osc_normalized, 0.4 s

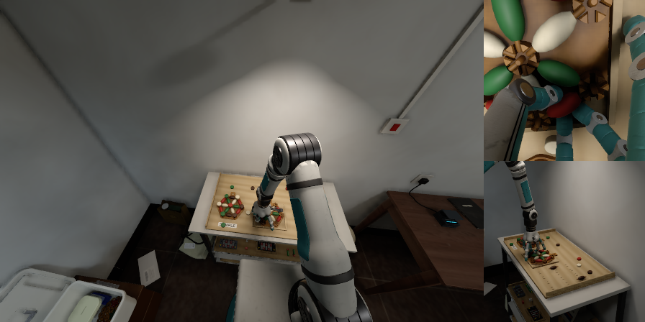R 474 131 37, 0 0 -100, -47 88 0, 17, tips 0 -17 146, 89 -29 145, 9 14 146, -10 14 146, -89 -29 145. Base. Camera 23 197 953, 70 7 -71, 10 -99 0

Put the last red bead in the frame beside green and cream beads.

[-0.001, 0.005, -0.006, 0.000, 0.000, 0.000, 0.79, 0.000, -0.070, 0.037, 0.000, 0.000, 0.000, 0.027, 0.051, 0.021, -0.032, 0.050, 0.027, 0.000, 0.000, 0.000, 0.000, 0.000, 0.000]
